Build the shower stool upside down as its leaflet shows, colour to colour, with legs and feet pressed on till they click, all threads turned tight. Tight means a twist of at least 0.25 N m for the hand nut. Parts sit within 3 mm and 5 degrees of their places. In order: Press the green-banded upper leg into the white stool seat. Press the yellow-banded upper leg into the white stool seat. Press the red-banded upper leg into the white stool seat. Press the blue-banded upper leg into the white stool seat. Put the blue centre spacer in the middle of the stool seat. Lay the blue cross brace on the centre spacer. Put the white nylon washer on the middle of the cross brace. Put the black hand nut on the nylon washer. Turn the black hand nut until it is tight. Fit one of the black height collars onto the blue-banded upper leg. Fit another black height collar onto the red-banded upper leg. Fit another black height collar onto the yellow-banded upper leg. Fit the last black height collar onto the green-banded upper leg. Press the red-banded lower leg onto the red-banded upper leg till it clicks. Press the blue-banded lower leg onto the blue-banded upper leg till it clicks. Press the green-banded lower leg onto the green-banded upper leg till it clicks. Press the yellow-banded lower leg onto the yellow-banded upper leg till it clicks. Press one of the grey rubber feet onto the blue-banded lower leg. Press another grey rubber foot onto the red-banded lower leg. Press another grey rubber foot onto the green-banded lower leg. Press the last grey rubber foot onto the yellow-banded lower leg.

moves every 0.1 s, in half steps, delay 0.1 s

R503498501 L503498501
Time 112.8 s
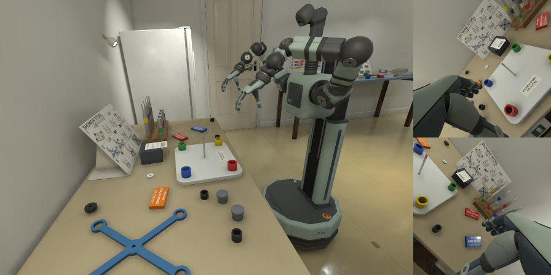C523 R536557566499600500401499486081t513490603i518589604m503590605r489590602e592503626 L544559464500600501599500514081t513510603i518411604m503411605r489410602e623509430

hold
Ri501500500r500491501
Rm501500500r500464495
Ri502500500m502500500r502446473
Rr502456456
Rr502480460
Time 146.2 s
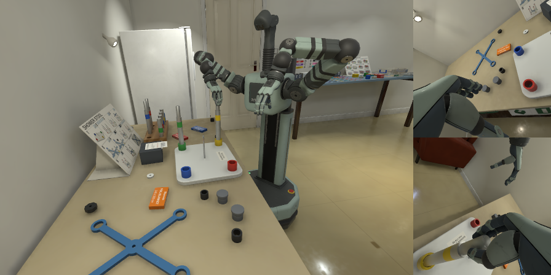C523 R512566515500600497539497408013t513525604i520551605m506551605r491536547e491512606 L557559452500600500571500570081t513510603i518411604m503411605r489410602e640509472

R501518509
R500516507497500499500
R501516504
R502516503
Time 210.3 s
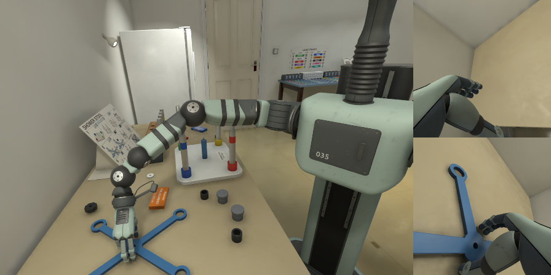C523 R442628356500600500514500401064t512501604i520578605m505577605r491533555e489550417 L566559272500600500572500569081t513510603i518411604m503411605r489410602e651509291

R503500501t500503500i500498500m500498500
R503500501t500506500i500494500m500495500
Rt500509500i500491500m500491500
Rt500511500i500490500m500489500
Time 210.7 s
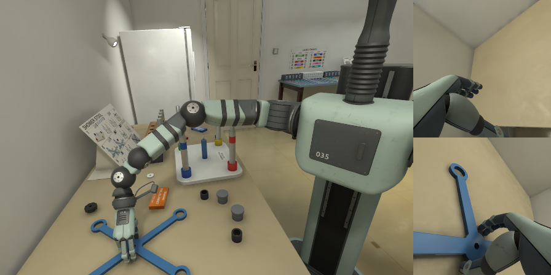C523 R442629355500600500514500401057t512505604i520574605m505574605r491533555e489550417 L566559272500600500572500569081t513510603i518411604m503411605r489410602e651509291

Rt500512500i500489500m500489500
Rt500501500i499500500m500501500
Rt500506500i500499500m500500499r500501499
Rt501514498i499496499m500496498r500500498
R501500502t501518497i500492499m500493498r500500497
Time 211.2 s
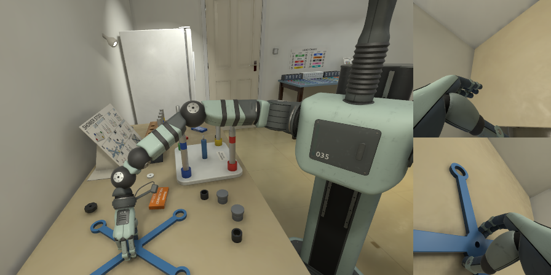C523 R442629355500600500514500401043t513512605i520567605m505568605r491534554e489551417 L566559272500600500572500569081t513510603i518411604m503411605r489410602e651509291

R503502501m500493499
R503502501t501519496i499488498m500489498r500500498
Rr500500498
Rm500489498r500500498
Rr500500498
hold
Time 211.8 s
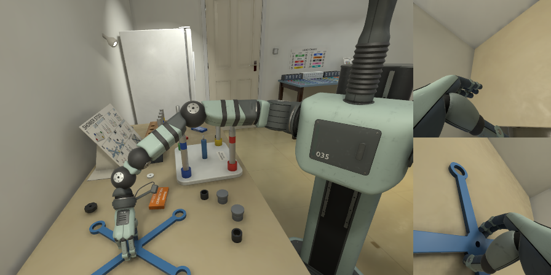C523 R442629355500600500514500401040t513514604i520566605m505566605r491534550e489551417 L566559272500600500572500569081t513510603i518411604m503411605r489410602e651509290

Rt500520496r500501498
R501504502
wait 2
R501496502r500501499
R502490503
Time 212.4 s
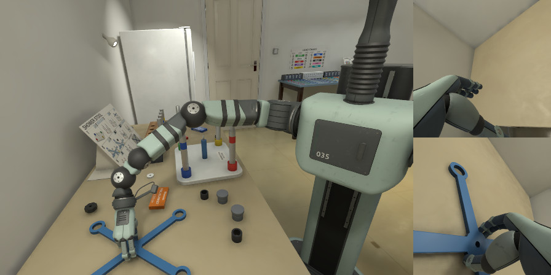C523 R442629355500600500514500401040t513513604i520566605m505566605r491535548e489551417 L567559272499600500572500569081t513510603i518411604m503411605r489410602e651509290

R501478502
R503464501t501514498i500493500m500493499r500501499
R505450497t501515497i500492499m500492498
R507438493500504500500
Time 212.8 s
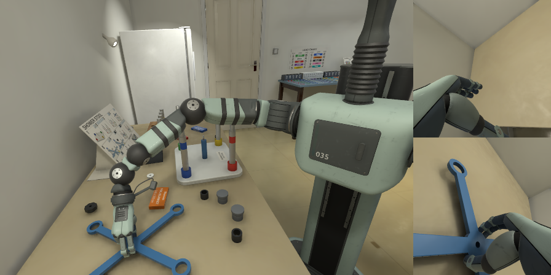C523 R442624355500600500514500401040t512513604i520566605m505567605r491536547e489548418 L566559272500600500572500569081t513510603i518411604m503411605r489410602e651509291

R511422481500510500500t502517497i499491499m500491498
R517410467500516500500t502519496i499490499m499490498
R523404459501520502500t503521496
R525404455501522502500
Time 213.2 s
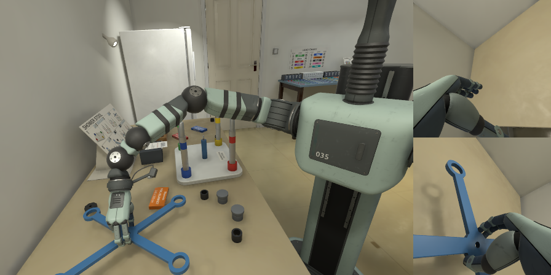C523 R444608351500600500506500400040t512513604i520565605m505566605r491536546e491539420 L566559272500600500572500569081t513510603i518411604m503411605r489410602e651509291

R524404453500522500500
R522406454500522500500
R524406456500522500500
R525404455500522500500e521460474
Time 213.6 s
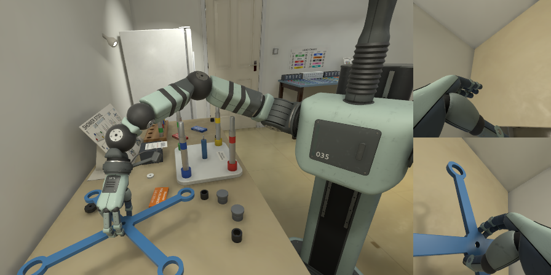C523 R449589341500600500490500401040t513513604i520565606m505566605r491536546e495527418 L566559272500600500572500569081t513510603i518411604m503411605r489410602e651509291

R525406455500522500500
R524404453500524500500
R525406455501522502500
R525406455501522502500
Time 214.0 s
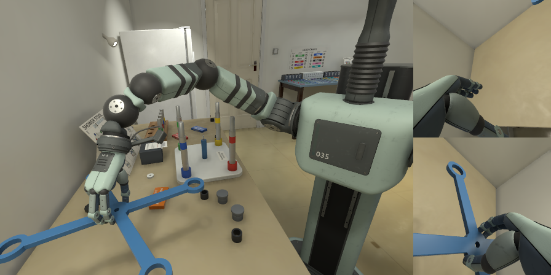C523 R454570332500600500473500404040t513513605i520565606m505566605r491536546e500518412 L566559272500600500572500569081t513510603i518411604m503411605r489410602e651509290

R525408457500522500500
R522416461500520500500
R516434470500516500500
R513454480500512500500
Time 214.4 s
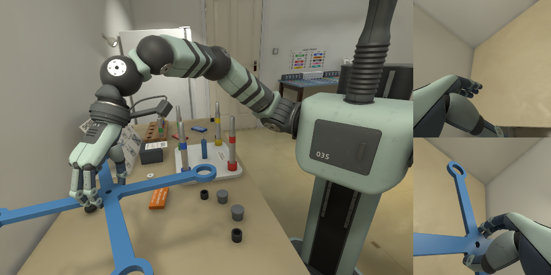C523 R459552323500600500460500408040t513513605i520565606m505566605r491536546e508511402 L567559272500600500572500569081t513510603i518411604m503411605r489410602e651509290

R506474491
hold
R499498503
hold
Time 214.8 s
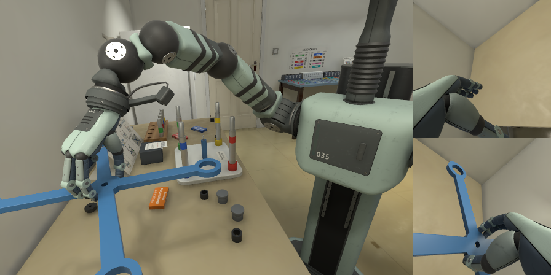C523 R459547321500600500456501410040t513513605i520565606m505566605r491536546e512509397 L566559272500600500572500569081t513510603i518411604m503411605r489410602e651509290

hold
B499500495
R502498503 B496501486
B493501474
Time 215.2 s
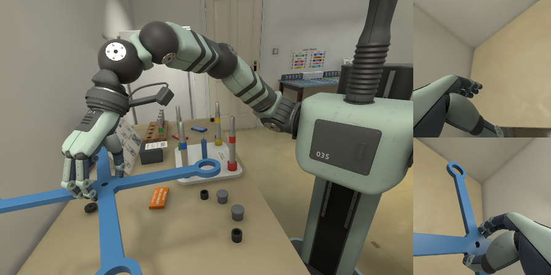C523 R459548322500600501455501410040t513513605i520565606m505566605r491536546e512509397 L566559272500600501573500568081t513510603i518411604m503411605r489410602e650509290

B491501464
B489502453
B486503444
B484503437
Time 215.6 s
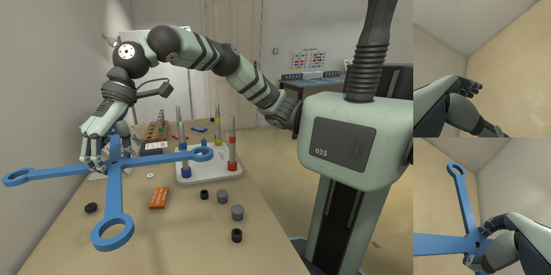C523 R455548342500600500446501416040t513513605i520565606m505566605r491536546e516509409 L555559281500600500580500560081t513510603i518411604m503411605r489410602e643509289

Rt502520496i498489498 B483503432
B481504425
B480504421
B479504417
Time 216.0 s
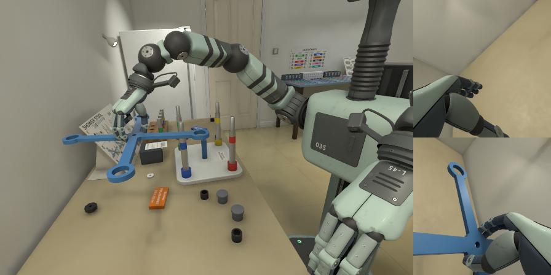C523 R454548378500600500430501429039t513513605i519565606m505566605r491536546e526509431 L540559298500600500591500542081t513510603i518411604m503411605r489410602e628509289

B479504416
B479505417
B480505417
B481504421
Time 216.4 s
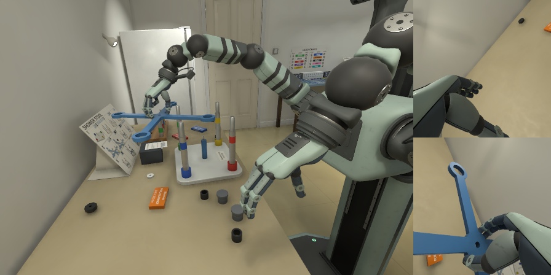C523 R462548421501600500415500448039t513513605i519565606m505566605r491536546e545509455 L526559323500600500598500519081t513510603i518411604m503411605r489410602e609509292

B482503426
B483503431
B485503439
B487503448
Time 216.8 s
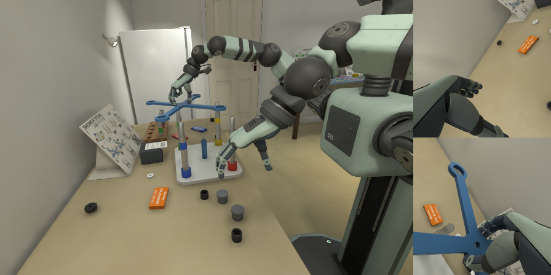C523 R477548456500600500406500467039t513513605i519565606m505566605r491536546e566509472 L519559346500600500600500499081t513510603i518411604m503411605r489410602e594509299

B489502456
B491501467
B494501478
B497501488
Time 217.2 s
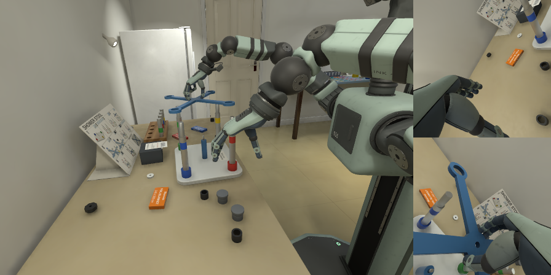C523 R489548473500600500402500478039t513513605i519565606m505566605r491536546e580509480 L518559359500600501599500487081t513510603i518411604m503411605r489410602e585509305

hold
hold
hold
hold
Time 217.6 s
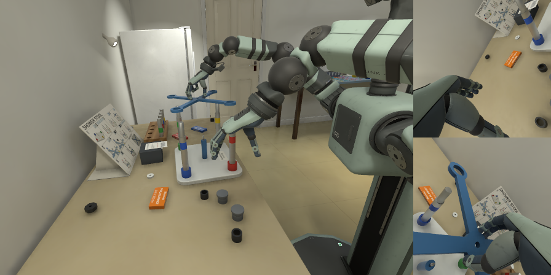C523 R490548475501600500402501479039t513513605i519565605m505566605r491536546e582509481 L517559361500600501599500486081t513510603i518411604m503411605r489410602e584509306

R506500501
R509516506
R512530511501502502500t501520496m501490498
R513536516499504503500
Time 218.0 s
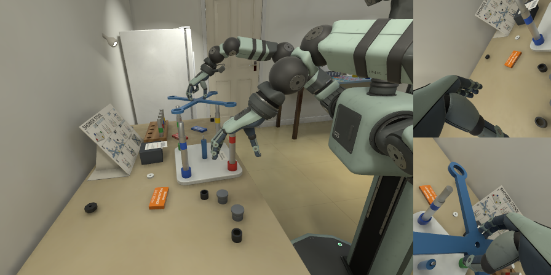C523 R490550476501600500402501479039t513513605i519565605m505566605r491536546e583509482 L517559361500600501599500486081t513510603i518411604m503411605r489410602e584509306

R513528513
R509516506
R506504501500500500500
hold
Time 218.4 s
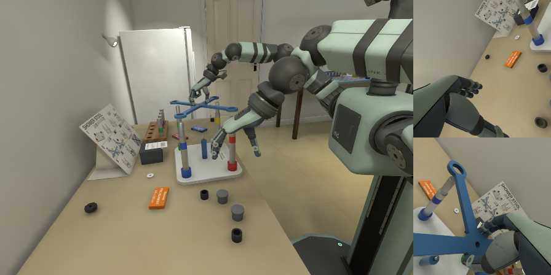C523 R492555478499600500402499481039t512513605i519565605m506566605r491536546e585510488 L517559361500600501599500486081t513510603i518411604m503411605r489410602e584509306

hold
hold
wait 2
R504498502
hold
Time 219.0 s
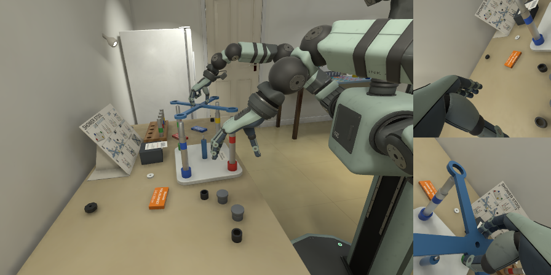C523 R492556478500600500402500481039t512513605i519565605m506566605r491536546e585510488 L517559361500600501599500486081t513510603i518411604m503411605r489410602e584509306

hold
hold
R507504500501504502500
R512514500504508502500
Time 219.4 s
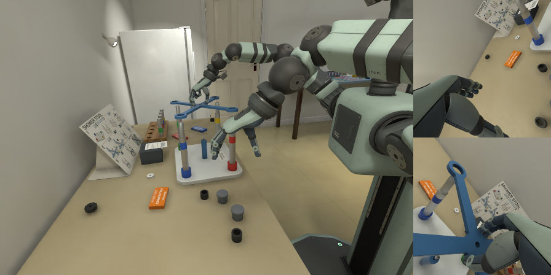C523 R492556478499600500402499481039t512513605i519565605m506566605r491536546e586510488 L517559361500600501599500486081t513510603i518411604m503411605r489410602e584509306

R512522500501508502500
R507530500501504502500
R504536499500502500500
R503536498
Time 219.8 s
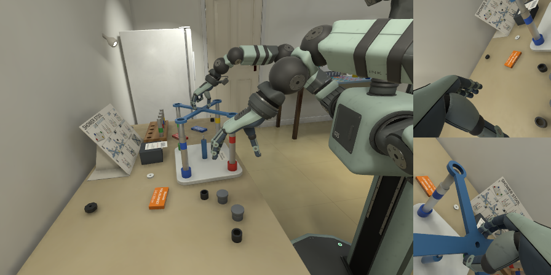C523 R493561478498600502401499485039t512513604i519565605m506566605r491536546e587511491 L517559361500600501599500486081t513510603i518411604m503411605r489410602e584509306

R504536499
R503536501
R503534501
R503530501
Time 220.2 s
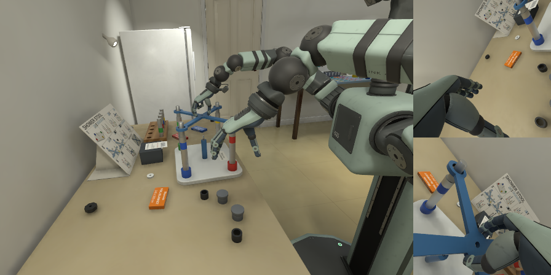C523 R493569478499600501401499486039t512513604i519565605m506566605r491536546e586513494 L517559361500600501599500486081t513510603i518411604m503411605r489410602e584509306

R503518501
hold
hold
hold
hold
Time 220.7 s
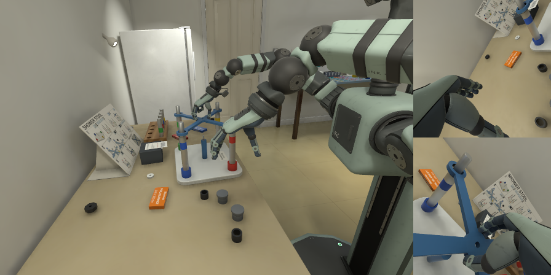C523 R493573478499600501401499486039t512513605i519565605m506566605r491536546e586515495 L517559361500600501599500486081t513510603i518411604m503411605r489410602e584509306

hold
R502502499
R502506499501500502500
R502510499
R503510501
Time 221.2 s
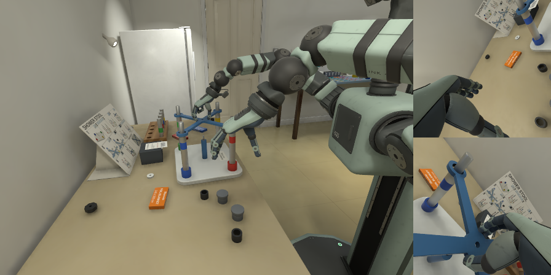C523 R493574478498600502401498486039t512513604i519565605m506566605r491536546e586515495 L517559361500600501599500486081t513510603i518411604m503411605r489410602e584509306

R504510499
R504510499
R503510501
R503508501
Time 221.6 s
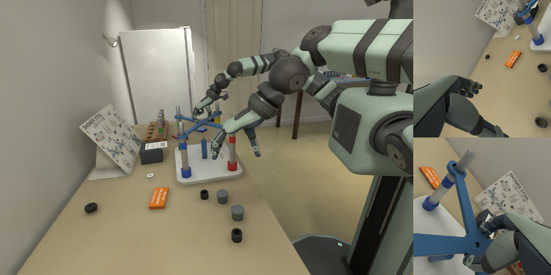C523 R493576478498600502401498486039t512513604i519565605m506566605r491536546e586516496 L517559361500600501599500486081t513510603i518411604m503411605r489410602e584509306

R503504501t503520496i499490498m499489497
hold
R502498499
hold
hold
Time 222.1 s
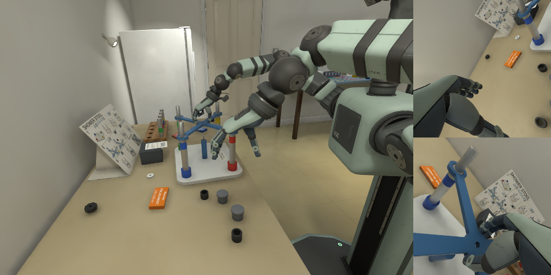C523 R493578478498600502401498486039t513513605i519565605m505566605r491536546e585517496 L517559361500600501599500486081t513510603i518411604m503411605r489410602e584509306

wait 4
R502512499
R502528499500502500500
R503540501
R503538501
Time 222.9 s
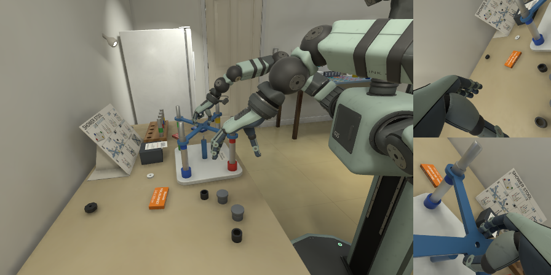C523 R493582478498600502401498486039t513513605i519565605m505566605r491536546e585518496 L517559361500600501599500486081t513510603i518411604m503411605r489410602e584509306

R504538499e491526511
R503536501498500501500e491526511
R503538501
R502538499
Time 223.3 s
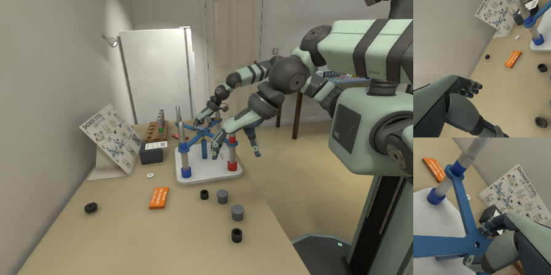C523 R493590478498600501401498486039t513513605i519565605m505566605r491536546e583522498 L517559361500600501599500486081t513510603i518411604m503411605r489410602e584509306

R503536498
R504530499
R503518501
hold
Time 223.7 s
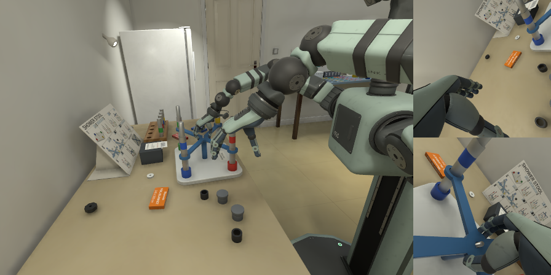C523 R493597478498600501401498486039t512513605i519565605m505566605r491536546e582525499 L517559361500600501599500486081t513510603i518411604m503411605r489410602e584509306

hold
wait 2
Li499500500m500506500r500501500
Li498500500m500528495r500517501
Li496500500m501547477r501544490
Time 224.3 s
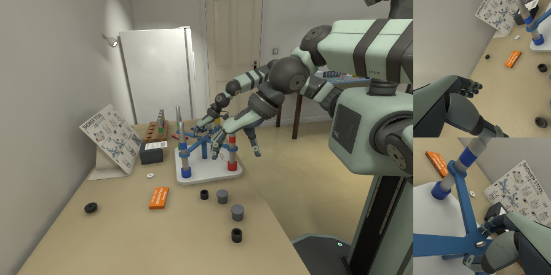C523 R493598478498600501401498486039t513513605i519565605m505565605r491536546e581526499 L517559361500600501599500486081t513510603i518411604m503412605r489410602e584509306

Li496500500m502543464r502553464
Lm503524467r502537456
Lr501513465
Lm500502493
